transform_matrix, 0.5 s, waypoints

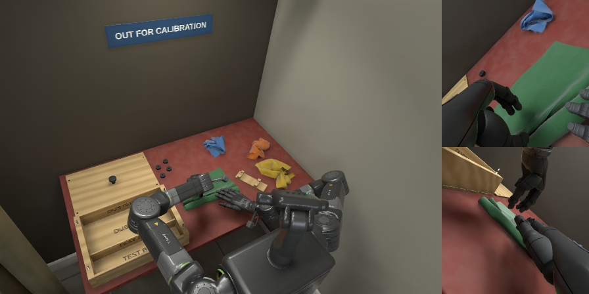R 404 -135 863, 34 19 -92, 85 36 38, 30, tips 55 103 75, 27 144 97, 4 153 102, -17 144 97, -40 123 85. L 537 -33 914, 0 0 -100, -98 19 0, 35, tips 15 -22 124, 24 -72 125, 6 -72 125, -10 -40 66, -21 -39 60. Base. Camera -194 369 2026, 60 -40 -69, -49 -87 9
right matrix: -0.401 0.852 0.335 0.404 0.915 0.356 0.189 -0.135 0.042 0.383 -0.923 0.863; gripper: 0.030; thumb: 0.055 0.103 0.075; index: 0.027 0.144 0.097; middle: 0.004 0.153 0.102; ring: -0.017 0.144 0.097; little: -0.040 0.123 0.085
left matrix: -0.192 -0.981 0.000 0.537 -0.981 0.192 -0.001 -0.033 0.001 -0.001 -1.000 0.914; gripper: 0.035; thumb: 0.015 -0.022 0.124; index: 0.024 -0.072 0.125; middle: 0.006 -0.072 0.125; ring: -0.010 -0.040 0.066; little: -0.021 -0.039 0.060
base: 0.000 0.000 0.000

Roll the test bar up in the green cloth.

right matrix: -0.401 0.852 0.336 0.404 0.915 0.356 0.189 -0.135 0.042 0.383 -0.923 0.863; gripper: 0.031; thumb: 0.056 0.103 0.074; index: 0.026 0.143 0.096; little: -0.040 0.123 0.084
left matrix: -0.325 -0.946 0.005 0.596 -0.946 0.325 0.004 -0.053 -0.005 -0.003 -1.000 0.905; ring: -0.010 -0.040 0.065
